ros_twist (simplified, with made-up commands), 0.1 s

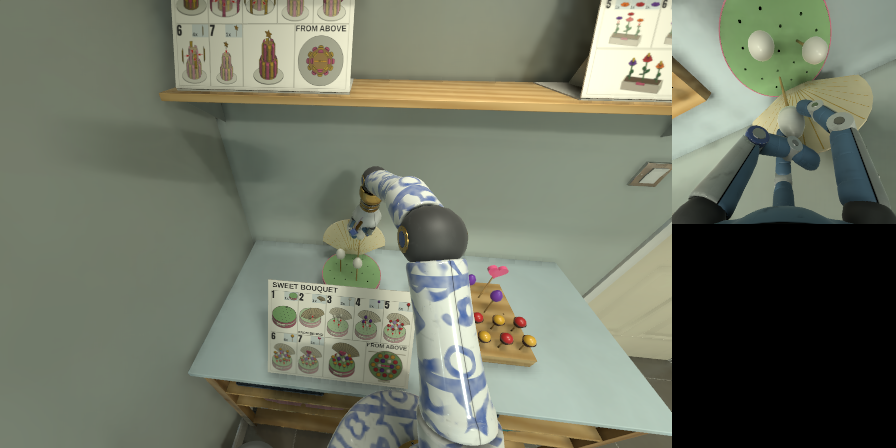R 659 147 1055, 20 8 -98, 79 58 20, 37, tips 0 28 102, 23 12 151, -22 11 151. Base. Camera 25 162 1628, 76 10 -64, 12 -99 0

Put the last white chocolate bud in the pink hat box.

twist: {linear: {x: 0.005, y: -0.003, z: -0.019}, angular: {x: 0.00, y: 0.00, z: 0.00}}
gripper: {position: 0.022}
thumb: {thumb_x: 0.000, thumb_y: 0.000, thumb_z: 0.000}
index: {index_x: 0.000, index_y: 0.000, index_z: 0.000}
middle: {middle_x: 0.000, middle_y: 0.000, middle_z: 0.000}
cmd_vel: {linear: {x: 0.000, y: 0.000}, angular: {z: 0.00}}
